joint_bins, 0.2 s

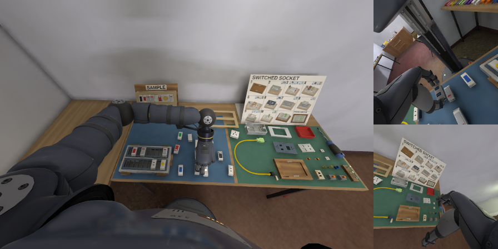R joints 88 112 -69 129 -97 73 -146, 360 -470 351, 0 0 -100, 97 -25 0, 96, tips 15 -12 123, 21 106 124, 4 106 125, -13 107 122, -28 104 102. L joints 66 19 -89 98 103 -86 -92, 331 6 100, 1 -1 -100, 98 20 1, 40, tips 15 -19 124, 24 -74 126, 6 -74 125, -10 -42 57, -22 -41 52. Torso joints 754. Base. Camera 122 17 657, 59 14 -80, 23 -97 0

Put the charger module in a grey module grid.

128 128 129 128 128 129 128 255 128 128 128 128 128 128 128 128 128 128 128 128 128 128 128 128 161 126 153 128 128 120 68 128 128 128 128 128 128 128 128 128 128 128 128 128 128 128 127 128 128 128
